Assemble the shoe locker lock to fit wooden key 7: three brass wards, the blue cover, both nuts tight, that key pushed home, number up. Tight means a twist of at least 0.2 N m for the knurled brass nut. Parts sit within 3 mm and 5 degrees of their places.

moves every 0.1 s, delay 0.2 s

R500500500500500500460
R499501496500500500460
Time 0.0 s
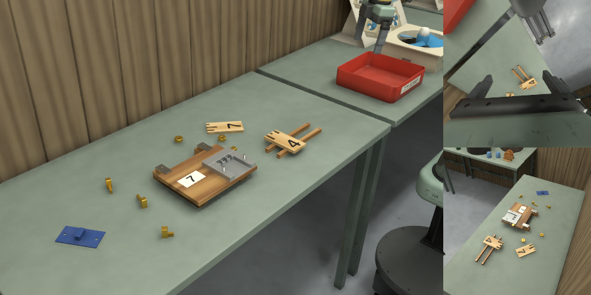C532 R609628599488599497523500403110e699598578

R499503491500500500460
R498506481500497501500
R496509471500493501500
R494511461501484502460
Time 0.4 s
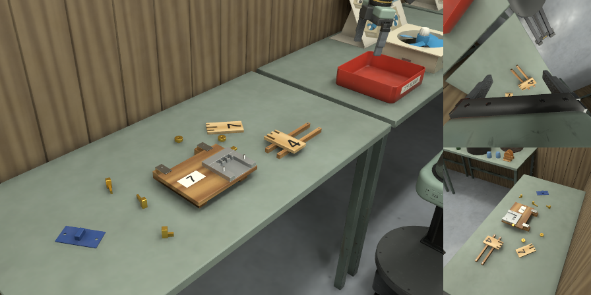C532 R609629597488599497523500403110e700598578

R493513454501474504461
R493513451501467506500
R492514452502464507500
R492514452503464508500
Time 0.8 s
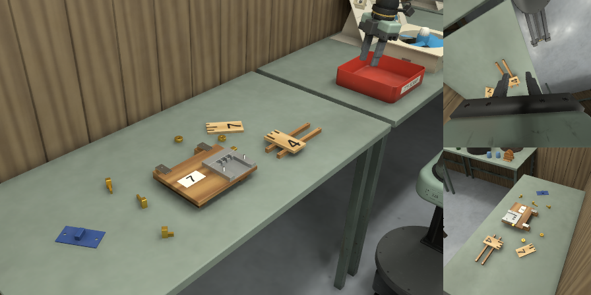C532 R606635578484599494552503415036e702598577

R493513451503464509500
R493513452503464509500
R492513452504464509500
R492514452505465510500
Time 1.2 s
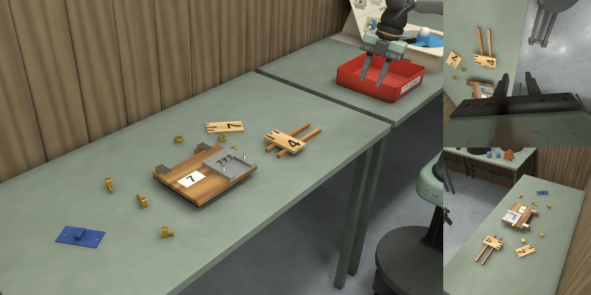C532 R603640559478597489585513450036e704599577

R493513452506465511500
R493513452506464511500
R492514453506465512500
R492514452507466512500
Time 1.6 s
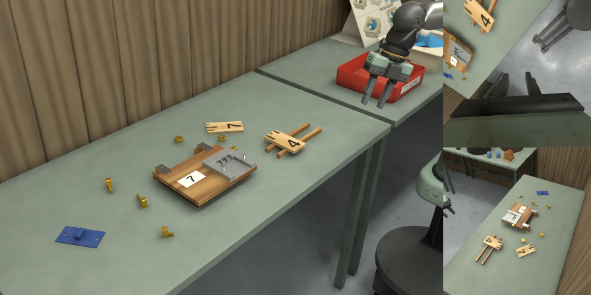C532 R599647535471594482595531510036e701598577

R492513452508466513500
R492514452509466513500
R493514453509466514500
R493514453509467515500
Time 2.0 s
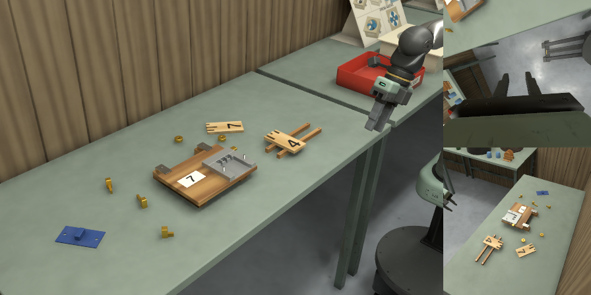C532 R596653513465591476568542560036e695599575

R493514453510468515500
R492516453511468515500
R492517454511468516500
R493516454512468517500
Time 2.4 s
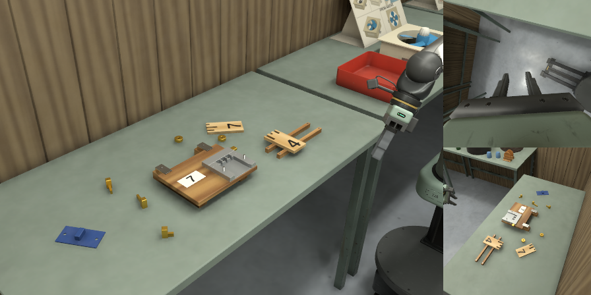C532 R593659495460587471526541587036e685600571

R493517454512469517500e470510484
R492518453512471517500
R492518454512473516500
R494518456509479513500
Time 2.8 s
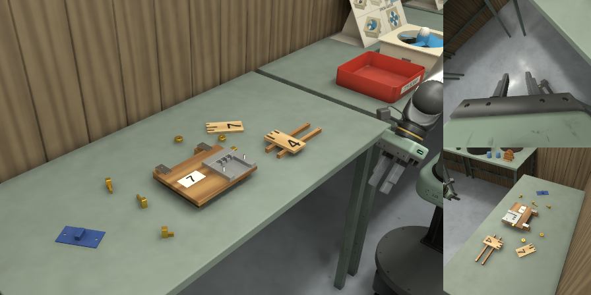C532 R590666474454582466471523593036e672603564

R493517463506487509500
R495513472503494505500
R497509481
R498504490
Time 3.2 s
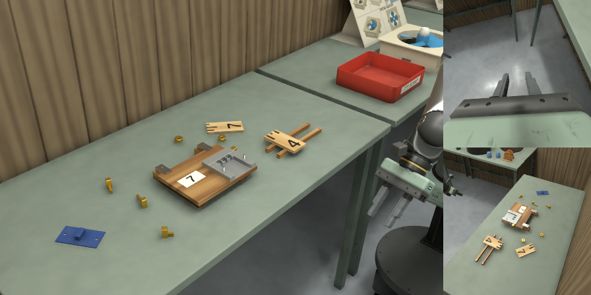C532 R586675453450578462440500580036e661610553

hold
R500500500
hold
hold
B503500498
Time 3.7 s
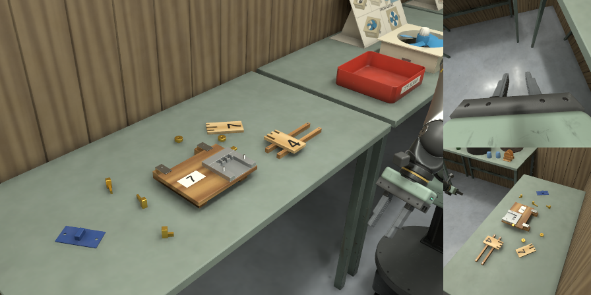C532 R586677449450578462439500580036e658613549

B510500491
B519500482
B529500473
B538501466
B546503459
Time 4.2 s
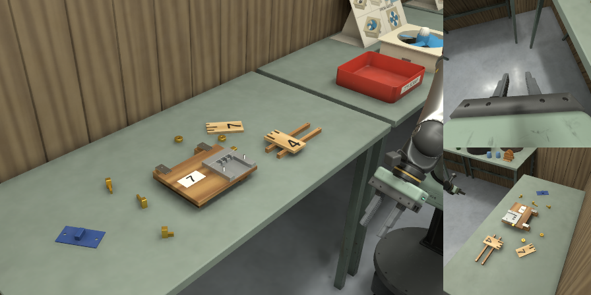C532 R579677450449577463442500581036e655612547

B553504453
B558506448
B562510444
B564513442
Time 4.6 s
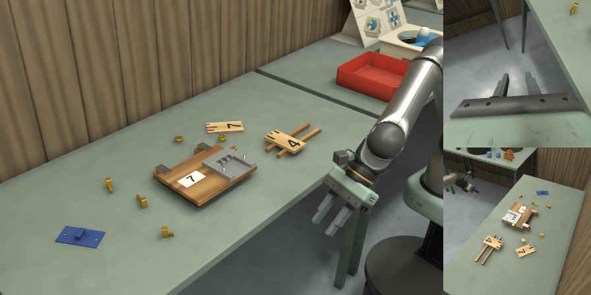C532 R550677452445577470452500588036e637612539

B565516442
B563518442
B559520444
B555522447
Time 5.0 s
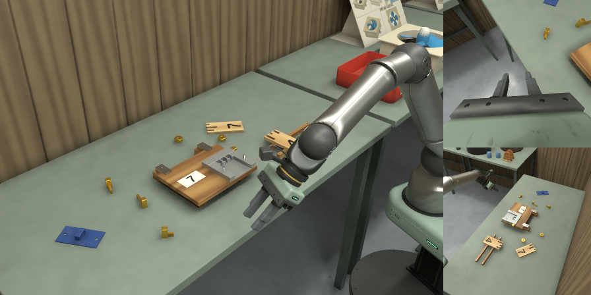C532 R516677457441578479466500594036e612612528

R501500499500499500500 B549522452
B542521457
R501499500500500500500 B534518464
B527515472
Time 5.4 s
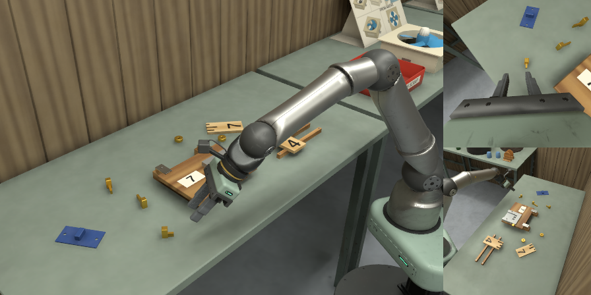C532 R480677465438578490484500599036e591612519

B519512480
R500500500 B510507489
hold
hold
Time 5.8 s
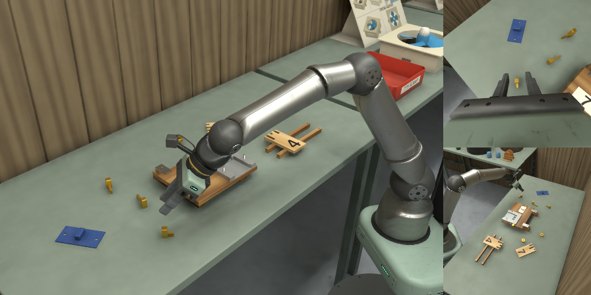C532 R464677471437578495493500600036e580613514

hold
hold
hold
hold
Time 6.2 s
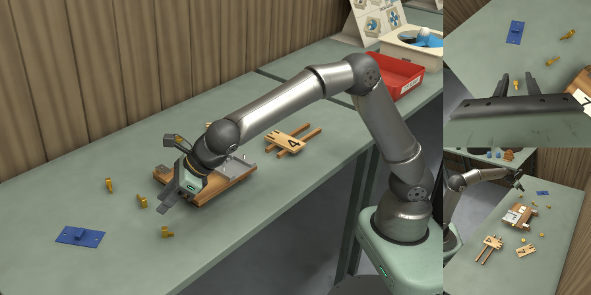C532 R464677471437578496493500600036e580613514

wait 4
R500505498
R500511496
R500521495500499500500
R501529496
R500529497
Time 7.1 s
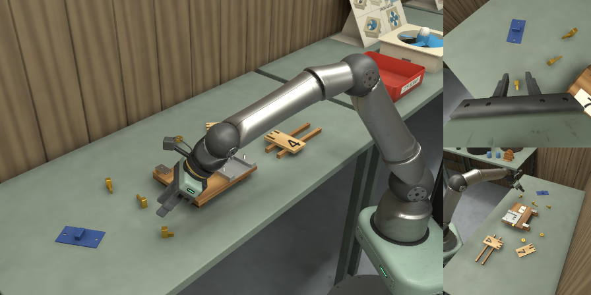C532 R464679470437578496493500600036e579613513

R500524499
R500518501
R500511500
R500505500
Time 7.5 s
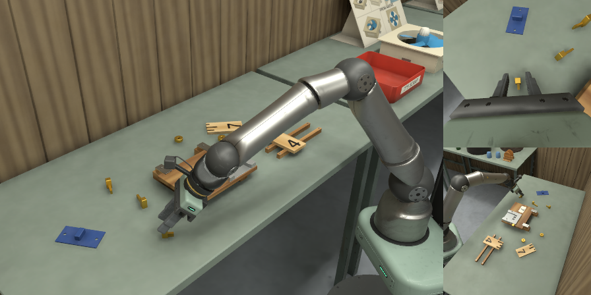C532 R464691469437578495493500600036e576615511

hold
hold
R500500500500500500465
hold
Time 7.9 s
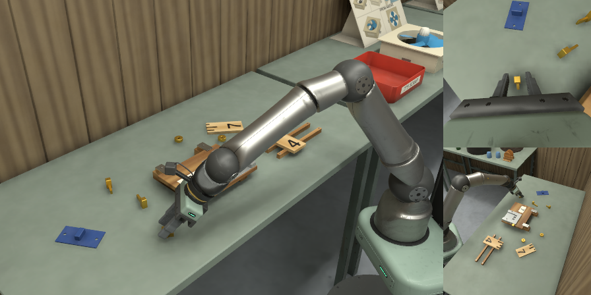C532 R464694469437578495493500600036e575615511

hold
hold
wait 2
R500493500
R501485501
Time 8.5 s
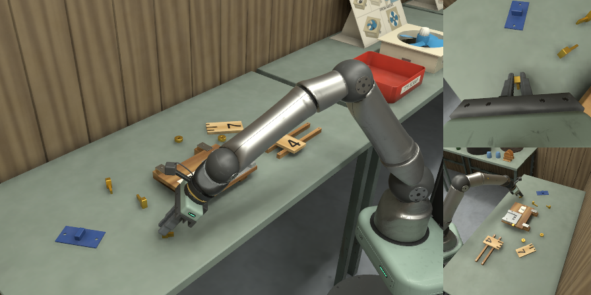C532 R464694469437578495493500600013e575615511

R504476507500503500500
R507470514500506500500
R514468526500511500500
R520471537500515500500
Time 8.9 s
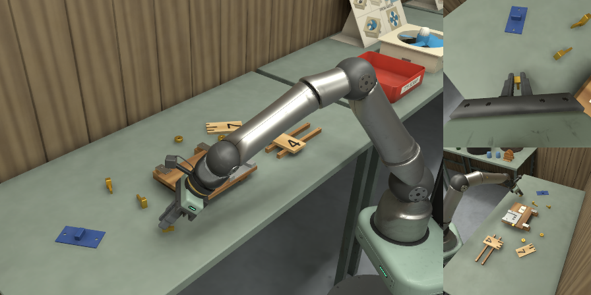C532 R464688471437578496494500600013e578614512

R524478543500517500500
R525485546500517499500
R526490547500517499500
R527493548501518500500
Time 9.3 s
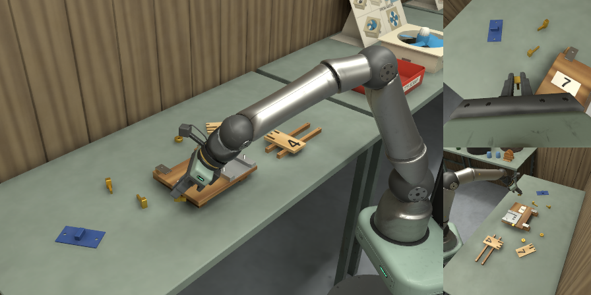C532 R473676485437577509515501599013e590607513

R527495548501518500500
R527495548500517500500
R527496548500517500500
R528498547500517499500
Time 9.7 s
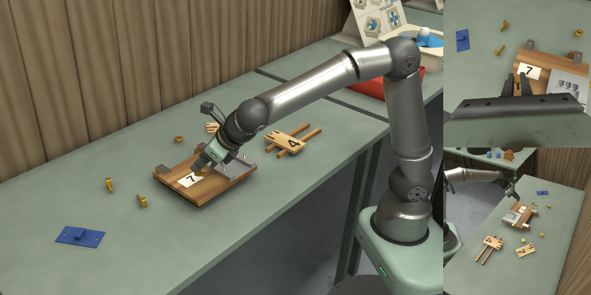C532 R484672507442577526541500591013e603602514

R528501547500516499500
R526505545500515500500
R520512534501510500500
R513518521501505499500
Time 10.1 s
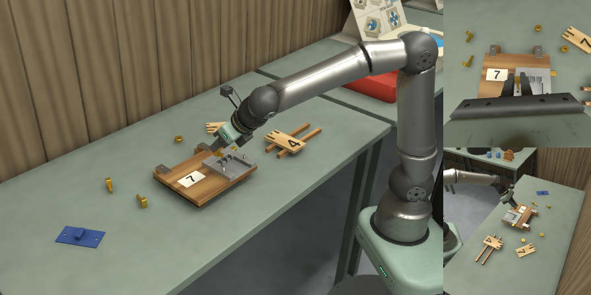C532 R497671528451578539562501578013e612600516

R506517510
R502513504
R500507500
hold
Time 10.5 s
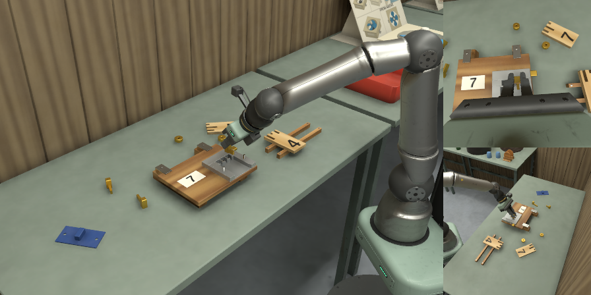C532 R503678538455578544570500572013e614600516

hold
R500500500
hold
R500501499
R500502499499500501500
R500504499
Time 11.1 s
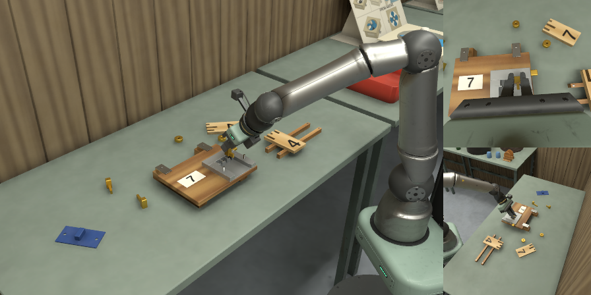C532 R503680538455578544570500572013e613600517

R501506500
R500507500
R500506500
R500505499
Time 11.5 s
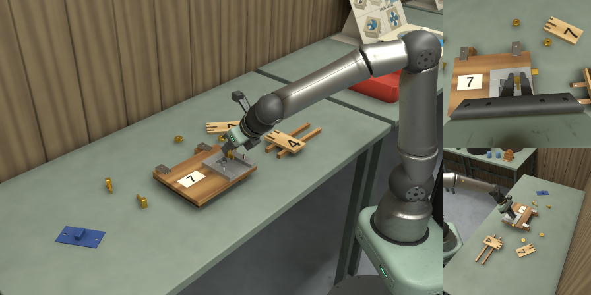C532 R503681538454578543570501572013e613600517

R500503499
hold
hold
R500501500500500500512
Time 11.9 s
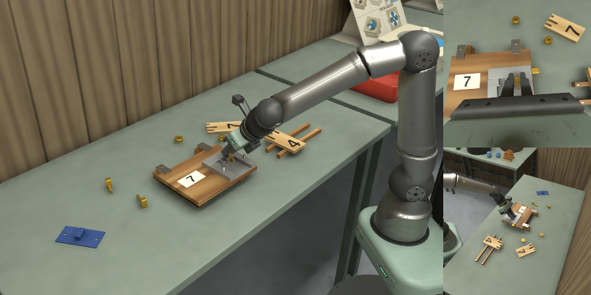C532 R503684538455578544570501572013e612600517

hold
R500500500
hold
R500498500
R500493500
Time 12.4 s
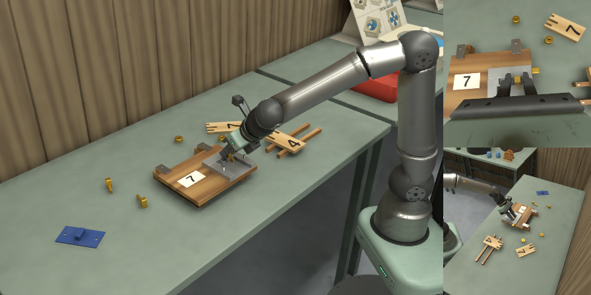C532 R503684538455578544570501572025e612600517

R498487498
R488483491500495499500
R476484483499489497500
R464491475498479495500
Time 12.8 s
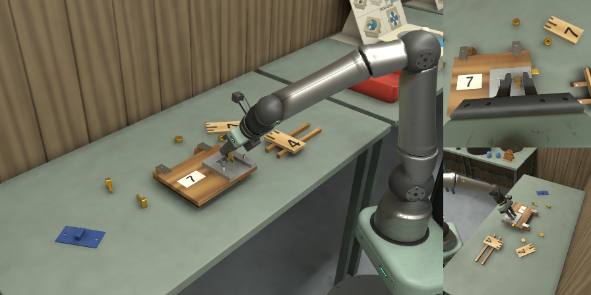C532 R503681538454578544570501572025e613600516

R456498468497470494511e471507510
R454502465497467495500
R454504466498466497500
R454506464498465500500
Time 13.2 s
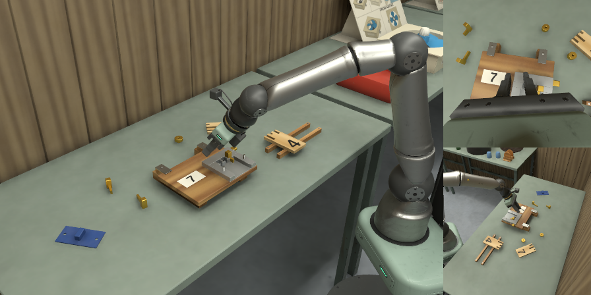C532 R488676527450582527545499589037e604602518

R454507465498465502500
R455508465498465504500
R457510466498467506500
R462513471498472507500e460532528
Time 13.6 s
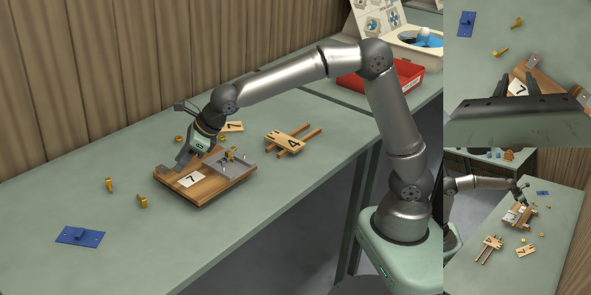C532 R468679512445584496494501600036e587609526

R469514476499478506500e466531522
R479515485499488504500
R489514491499495502500
R496508496
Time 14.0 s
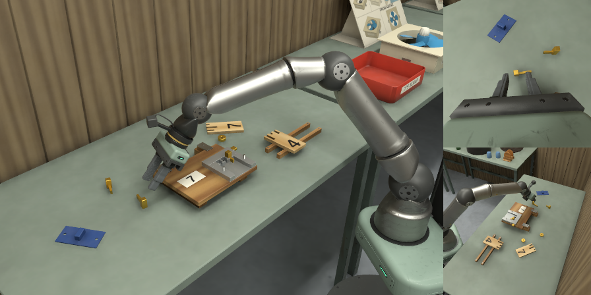C532 R453683500445579473457501590036e570622537

hold
hold
hold
R501507500
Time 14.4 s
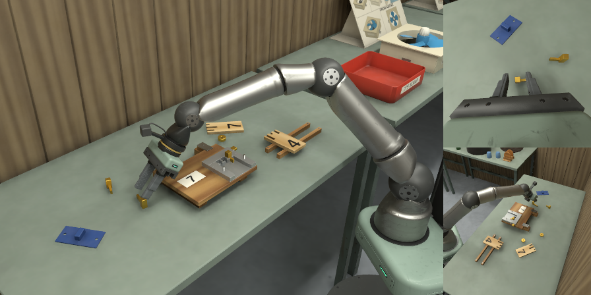C532 R448688497446578468449500586036e566626538

R501514500
R500515500
R500512500
R500508500
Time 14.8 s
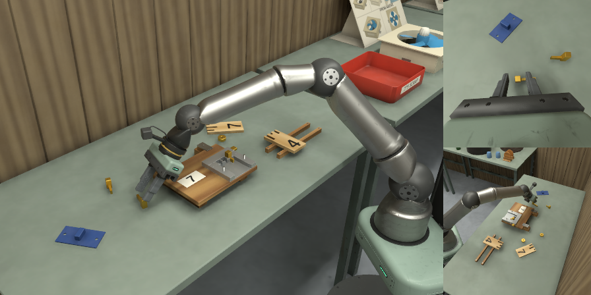C532 R449691497446578468450500586036e566626538

hold
hold
R500499500500500500464
hold
